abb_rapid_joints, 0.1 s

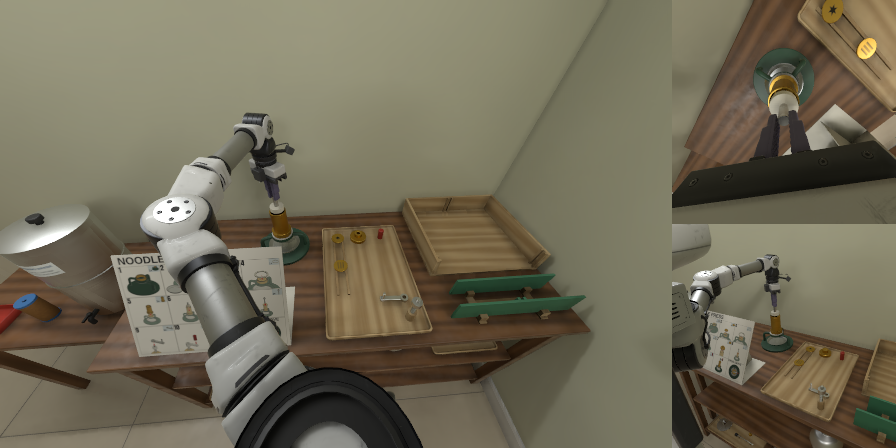R joints -43 101 93 57 80 94 25, 879 159 260, 0 0 -100, -64 -77 0, 15. Torso joints 668. Base. Camera 253 -6 704, 73 -5 -69, -7 -100 0
MoveAbsJ [-43.0,100.9,92.7,57.5,79.5,93.6,25.1], vmax, fine, tool0;
g_MoveTo 14.7;
Set_torso [667.7];
Set_base [0.0,0.0,0.0];

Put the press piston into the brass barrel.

MoveAbsJ [-43.4,100.1,93.0,58.2,79.9,92.8,24.8], vmax, fine, tool0;
g_MoveTo 0.2;
Set_base [-0.1,-0.2,0.0];
